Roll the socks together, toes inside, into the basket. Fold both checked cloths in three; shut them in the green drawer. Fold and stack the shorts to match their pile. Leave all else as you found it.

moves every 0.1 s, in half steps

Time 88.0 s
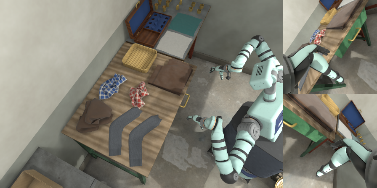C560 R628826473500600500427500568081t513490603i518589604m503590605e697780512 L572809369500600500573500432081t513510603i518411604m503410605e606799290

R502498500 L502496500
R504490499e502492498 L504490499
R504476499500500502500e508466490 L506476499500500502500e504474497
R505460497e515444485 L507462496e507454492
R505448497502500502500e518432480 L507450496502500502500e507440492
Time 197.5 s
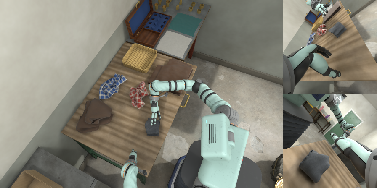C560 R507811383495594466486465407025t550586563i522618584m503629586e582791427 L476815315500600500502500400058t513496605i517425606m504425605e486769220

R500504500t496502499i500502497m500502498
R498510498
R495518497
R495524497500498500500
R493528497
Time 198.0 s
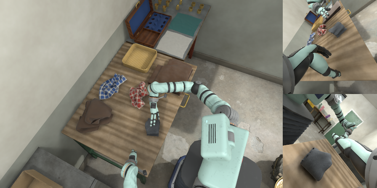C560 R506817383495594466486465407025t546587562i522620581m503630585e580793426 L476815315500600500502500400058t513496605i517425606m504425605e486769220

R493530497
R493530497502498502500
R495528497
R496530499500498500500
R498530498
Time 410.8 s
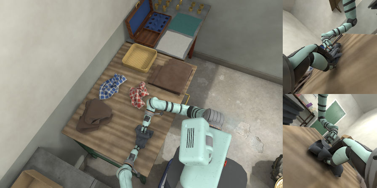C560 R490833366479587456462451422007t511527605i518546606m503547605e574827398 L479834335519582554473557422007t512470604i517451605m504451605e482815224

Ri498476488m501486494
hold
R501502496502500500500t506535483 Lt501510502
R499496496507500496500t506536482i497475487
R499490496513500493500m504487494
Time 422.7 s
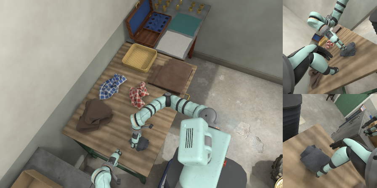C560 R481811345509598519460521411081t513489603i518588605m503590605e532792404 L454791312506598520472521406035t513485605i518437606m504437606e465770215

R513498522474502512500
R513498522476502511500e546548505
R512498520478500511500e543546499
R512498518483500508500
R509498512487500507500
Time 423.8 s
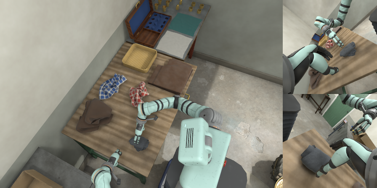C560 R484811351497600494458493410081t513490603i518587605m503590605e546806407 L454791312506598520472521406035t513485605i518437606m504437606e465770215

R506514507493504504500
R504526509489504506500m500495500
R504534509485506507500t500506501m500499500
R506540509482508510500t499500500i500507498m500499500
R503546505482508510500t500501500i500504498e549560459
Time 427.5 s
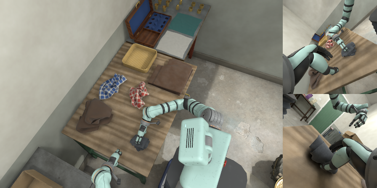C560 R483832351481592465455460420043t513510604i518565605m504565605e567816409 L455791312506598520472521406035t513485605i518437606m504437606e465770215

R499502496498500502500t500505500i500495500m500495500
R501502496t500505500i500495500m500495500
R502502498498500500500i500495500m500495500
R502504498498500500500t500505500i500495500m500495500
R499504496i500494500m500494500
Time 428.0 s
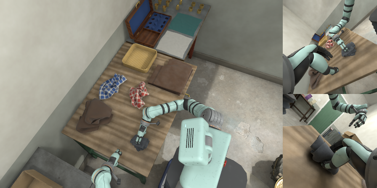C560 R483833350480591464456459420032t513515604i518559606m504560606e567817408 L455791312506598520472521406035t513485605i518437606m504437606e465770215

Rt500505500i500494500m500494500
R502504498498500502500t500504500i500493499m500494499
R502504498t500505500i500493499m500493499
R500506498498500500500t500505500i500493499m500493499
R500506498t500505500i500498499 L502498502
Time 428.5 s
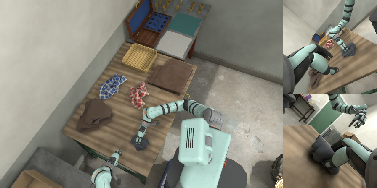C560 R482833349479590463456457421023t513519605i518554606m504554606e567818407 L455791312506598520472521406035t513485605i518437606m504437606e465770215

R500506498t500506499i500495498m500496498
R499508496500500500500t502519495i499486496m500492497
R499508494t503530489i499479492m500488495
R499506494498500500500t504531486i499477490m500487494
R499506494m501487494
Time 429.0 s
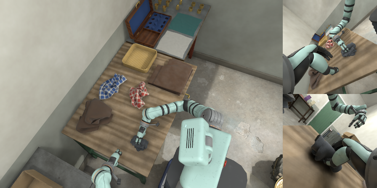C560 R482833348479590461456456422013t513526603i518552605m503552605e566818407 L455791312506598520472521406035t513485605i518437606m504437606e465770215

Ri498478490
Rt504527488
Ri500477491m500487495
Rt503528487i497477490
Rm500486495
Rt503529486i497477489m500486494
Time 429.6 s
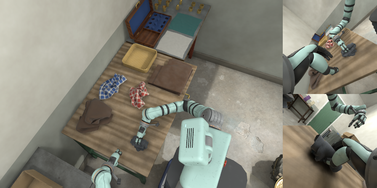C560 R481833348479590461456456422012t513526603i519551605m504551606e566818406 L455791312506598520472521406035t513485605i518437606m504437606e465770215

hold
Rm500486494
R502506498t504530486
R502494498502500500500i498476489
R502478500504502499500
R500460502504504499500m500485494
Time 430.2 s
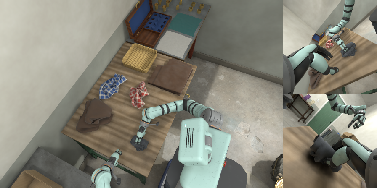C560 R481830348479590463455457422012t513526603i518549605m505551606e566817407 L454791312506598520472521406035t513485605i518437606m504437606e465770215

R501444506504506497500t504531486
R504436511504512497500i498477489
R504436518502520498500t504532485i498477489m499485493
R503438524502526500500t504533485i498477489
R502442528502528500500e506476521
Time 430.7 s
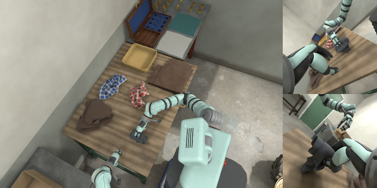C560 R481814353475592470441461429011t511525604i518548606m503550606e565808415 L455791312506598520472521406035t513485605i518437606m504437606e465770215

R501446535500528498500e508478519
R500450539502528498500t506534484i498477488m501485492
R500456539502528500500
R498462541502528500500
R497470544502528498500m504486493
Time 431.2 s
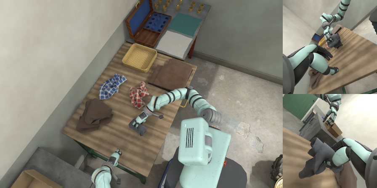C560 R480802365469593479423463448011t509524604i518547605m500549606e567801421 L455791312506598520472521406035t513485605i518437606m504437606e465770215

R497474544502528498500t508535484
R493478546502530498500
R492480549502530500500m503485493
R492482549502526500500
R492486549500524498500i498478489
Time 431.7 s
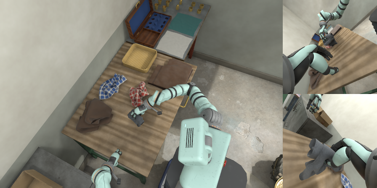C560 R477797378467594488412465469011t507524604i518545605m503550607e570795425 L455791312506598520472521406035t513485605i518437606m504437606e465770215

R490492541500522498500e500498500
R492494532502518500500m501484492e498502498
R498496519502510500500t510536484
hold
Ri498478488m505485493
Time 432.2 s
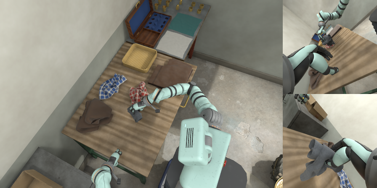C560 R476797385467594492408466479011t506523604i517545605m500548606e571794425 L455791312506598520472521406035t513485605i518437606m504437606e465770215

hold
hold
Rm498483492
hold
R500496498
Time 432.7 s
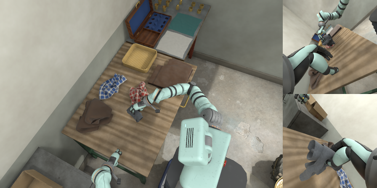C560 R476797385467594492408466479010t506524604i518544605m505549607e571794425 L455791312506598520472521406035t513485605i518437606m504437606e465770215

hold
Rt511537483
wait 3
B500494500
B499485500
B499476500
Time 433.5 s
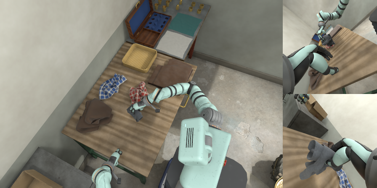C560 R476796386467594493408466479010t505524604i518544605m504549607e572794428 L455792314507598521472522407035t513485605i518437606m504437606e466770218

B499467500
B498458500
R505498503 B498451500
B498446500
B498441500
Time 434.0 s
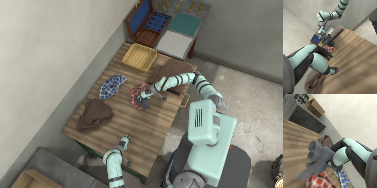C560 R489797408467594492408466479010t505524604i518544605m504549607e584794449 L468791336506598520472521406035t513485605i518437606m504437606e478770239

B497437499
B497434499
B497432500
B497432500
B497434500
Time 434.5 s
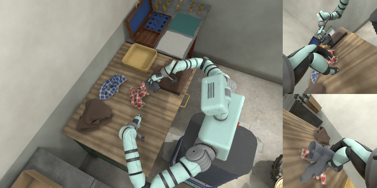C560 R507797440467594492408466479010t505524604i518544605m504549607e601794481 L486791368506598520472521406035t513485605i518437606m504437606e496770271

B498437500
B498440500
B498445499
B498452499
B498460500
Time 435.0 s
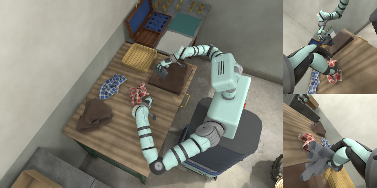C560 R523797469467594492408466479010t505524604i518544605m504549607e617794509 L501791397506598520471521406035t513485605i518437606m504437606e511770299

B499468500
B499476500
B499485500
B500494500
hold
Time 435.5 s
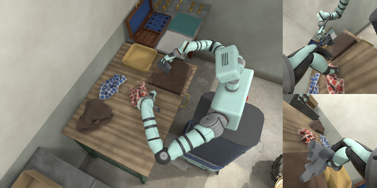C560 R528797479467594492408466479010t505524604i518544605m504549607e622794519 L507791407506598520471521406035t513485605i518437606m504437606e517770309

hold
hold
hold
hold
hold
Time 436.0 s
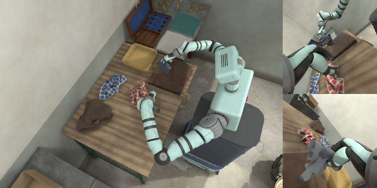C560 R528797478467594492408466479010t505524604i518544605m504549607e622794519 L506791406506598520471521407035t513485605i518437606m504437606e516770309

hold
hold
hold
hold
hold
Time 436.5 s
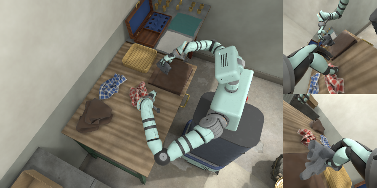C560 R528797478467594492408466479010t505524604i518544605m504549607e622794519 L506791406506598520471521407035t513485605i518437606m504437606e516770309

hold
hold
hold
hold
R502496500 L502496500
R502494500
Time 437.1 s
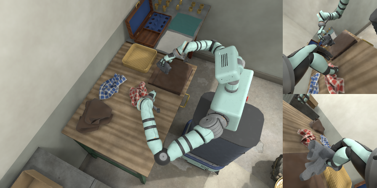C560 R528796478467594492408466479010t505524604i518544605m504549607e622794519 L506791406506598520471521407035t513485605i518437606m504437606e516770309

Re491504506 L502494500e495506503
Re488510511 Le491512504
R502496500e484512513 L502496500e489516504
Re482510514 Le488516502
Re481512516 Le487518505
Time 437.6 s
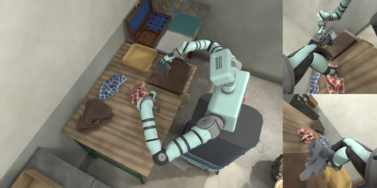C560 R528796478467594492408466479010t505524604i518544605m504549607e620796522 L506791406506598520472521406035t513485605i518437606m504437606e514773309

R504492497e479512517 L504494497e485522505
Re477512517 Le485524507
Re479512517 Le485522507
Re479512517 Le483524508
R502496500e479514517 Le484526510
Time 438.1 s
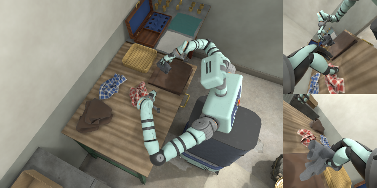C560 R528796478467594492408466479010t505524604i518544605m504549607e614799527 L506791406506598520472521406035t513485605i518437606m504437606e511778310

Re477514515 Le482528510
R502496500e477514515 L502498500e482528512
Re478514513 Le482528512
Re482512510 Le486524511
R504496499 L504498499
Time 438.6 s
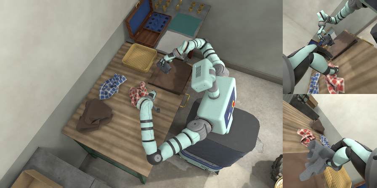C560 R527796478467594492408466479010t505524604i518544605m504549607e609801531 L506791406506598520472521406035t513485605i518437606m504437606e507785312

R504498499e490510502 Le491514508
hold
hold
L498498500
hold
